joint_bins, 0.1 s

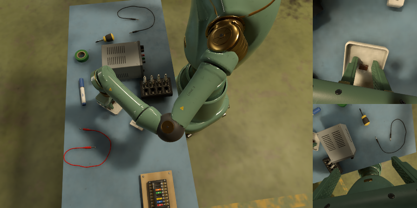R joints 134 18 -95 95 -94 114 -141, 410 -37 1192, 0 0 -100, 0 -100 0, 110. L joints 64 52 -65 102 105 -111 44, 477 288 867, 0 1 -100, 61 80 1, 30. Torso joints 312. Base. Camera 299 686 1759, -1 -40 -92, -100 2 0

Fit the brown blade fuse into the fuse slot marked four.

128 128 128 128 128 128 128 255 128 128 128 128 128 128 128 63 128 128 128 128
